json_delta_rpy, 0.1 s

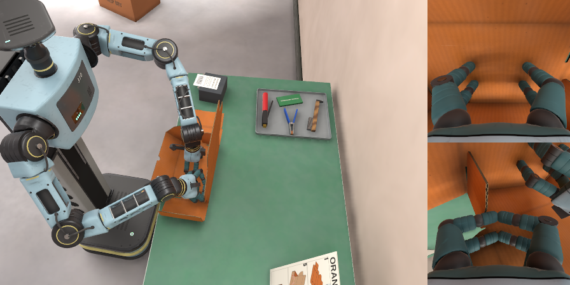R 543 -92 92, 47 52 -71, -29 86 43, 0, tips 19 -7 106, 19 5 106, -19 5 107, -19 -8 106. L 477 32 16, 0 0 -100, -1 100 0, 76, tips 18 46 131, 19 -46 131, -19 -46 131, -19 45 131. Base. Camera 688 -662 1220, -10 56 -82, 98 18 0

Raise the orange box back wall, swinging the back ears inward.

{"right": {"position": {"x": 0.4, "y": 0.1, "z": 0.0}, "thumb": {"thumb_x": 0.0, "thumb_y": 1.5, "thumb_z": -0.1}, "index": {"index_x": 0.0, "index_y": -2.2, "index_z": -0.8}, "middle": {"middle_x": 0.0, "middle_y": -2.1, "middle_z": -0.8}, "ring": {"ring_x": 0.0, "ring_y": 2.6, "ring_z": -0.7}}}
